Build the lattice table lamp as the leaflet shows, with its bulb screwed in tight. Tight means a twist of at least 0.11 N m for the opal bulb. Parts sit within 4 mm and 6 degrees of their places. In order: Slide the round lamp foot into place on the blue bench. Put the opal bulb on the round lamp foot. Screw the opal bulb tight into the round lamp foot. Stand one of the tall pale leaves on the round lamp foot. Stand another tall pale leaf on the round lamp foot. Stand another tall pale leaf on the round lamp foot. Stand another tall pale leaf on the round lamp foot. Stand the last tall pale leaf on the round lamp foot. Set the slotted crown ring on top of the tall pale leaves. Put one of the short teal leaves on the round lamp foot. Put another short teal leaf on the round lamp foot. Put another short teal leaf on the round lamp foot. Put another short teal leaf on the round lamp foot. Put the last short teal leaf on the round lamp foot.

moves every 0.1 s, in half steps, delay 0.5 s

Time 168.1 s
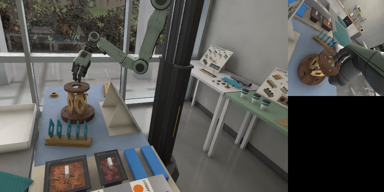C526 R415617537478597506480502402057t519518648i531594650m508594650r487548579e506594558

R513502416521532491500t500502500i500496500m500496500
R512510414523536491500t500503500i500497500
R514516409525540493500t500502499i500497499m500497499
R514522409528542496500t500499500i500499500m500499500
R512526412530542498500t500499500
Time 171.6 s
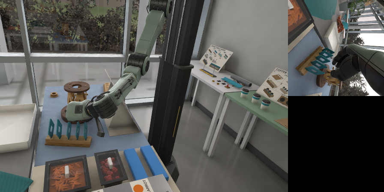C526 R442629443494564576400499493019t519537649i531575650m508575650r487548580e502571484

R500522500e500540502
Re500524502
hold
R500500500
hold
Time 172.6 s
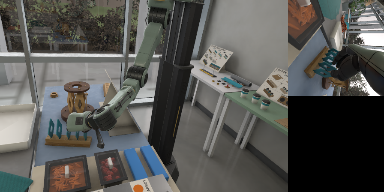C526 R442642443494564576400499493019t519537649i531575650m508575650r487548580e502586484

R499540524
R499538522
R499532520
R498524514
R499512508
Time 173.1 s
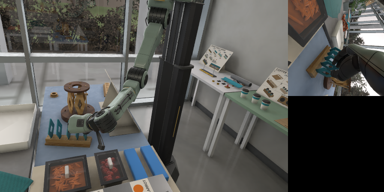C526 R442647446494564576400499493019t519537649i531575650m508575650r487548580e502589487

hold
hold
hold
Rt500504500i500497500m500497500
Rt500506500i500496500m500495500
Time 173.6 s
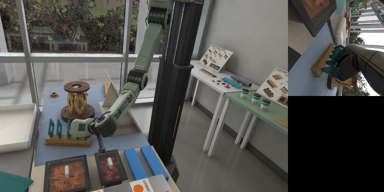C526 R442657452494564576400499493019t519537649i531575650m508575650r487548580e503593492

Rt500506500i500495500m500495500
Rt500505500i500495500m500495500
Rt500505500i500495500m500495500
Rt500505500i500495500m500495500
Rt500505500i500495500m500495500
Rt500500499i500495500m500499500
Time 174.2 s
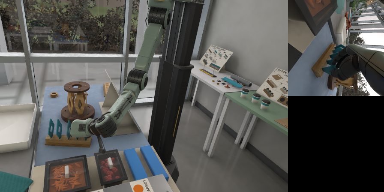C526 R442657452494564576400499493014t520540649i531573650m508573650r487548580e503594492

Rt500505498i499498499m500498499r500500499
Rt501513495i499496498m499495497r500500497
Rt502521493i498494497m499492496r500500496
Rt502521493i498492497m499491496
R500490500t502519493r500500496
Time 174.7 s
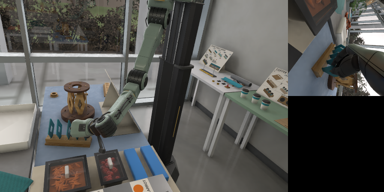C526 R442657452494564576400499493001t520546650i531566650m508567650r487548580e503594492

R498474500i498491496m499491495
R498464500r500500497
R498462500r500501497
R500472502
R500488502r500501497
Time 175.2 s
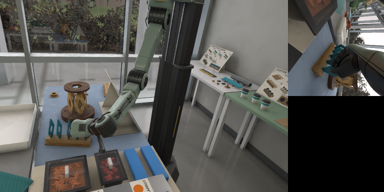C526 R442657452494564576400499493000t519548649i530566650m508566650r487548576e503594492

hold
Rr500501497
hold
R499490494501496494500
R498474484500492482500r499502499
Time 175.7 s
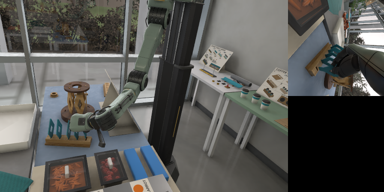C526 R442649452494565576400499493000t519548648i530566650m507566650r487549571e504596494

R492454473498486468500
R487438465496478458500
R479428466494472454500
R472426474492466453500
R461426481490460457500
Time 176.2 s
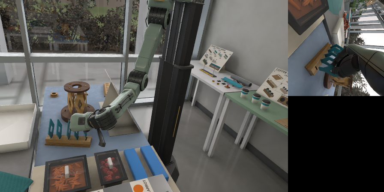C526 R442647451495564576401503490000t519548648i530566650m507566650r487550568e503595494

R450428489487456463500
R437432500486452470500
R425438512482450474500
R415448526481452480500
R406456539480456489500
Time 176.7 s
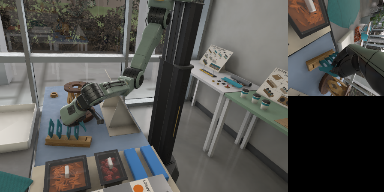C526 R437629443502569573416540464000t519548648i530566650m507566650r486552567e493590491

R404466551479460495500
R403476560480466499500
R408486567482468502500
R411490573482468504500
R414494578482466502500
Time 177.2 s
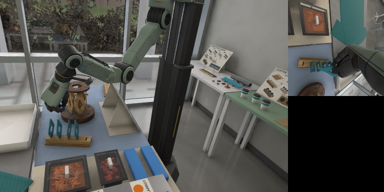C526 R419614444490579561450549429000t519548648i530566650m507566650r486552567e481587496

R418498582482462502500
R421500587482458504500
R424500591479456507500
R428498595475456511500
R435496600472456514500
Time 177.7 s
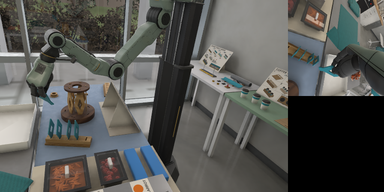C526 R390608462471589536482532407000t519548648i530566650m507566650r486552567e465589515

R442492605468458518500
R446486606465460523500
R454480605463466525500
R461474600463472527500
R471474583469480524500
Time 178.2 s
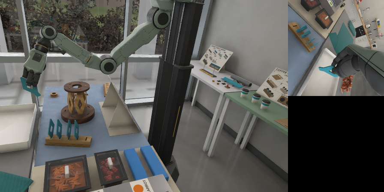C526 R368607486456590502521513403000t519548648i530566650m507566650r486552567e454589538

R482480557478490519500
R492490529489496512500
R497496508
R500500500500500500500t501517494
R500500498
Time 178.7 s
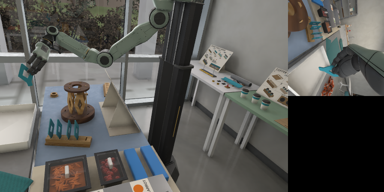C526 R355602510444573461550492414000t519548648i530566650m507566650r486552567e450587557

R500500500
B498500500
B490500500
B479500500
B468500500
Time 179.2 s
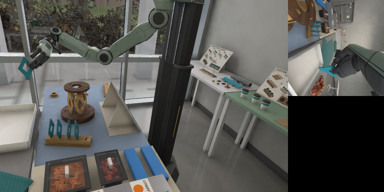C526 R353598518440563450555488418000t519548648i530566650m507566650r486552567e449586564

B460500500
B453500500
B447500500
B444500501
B443500501
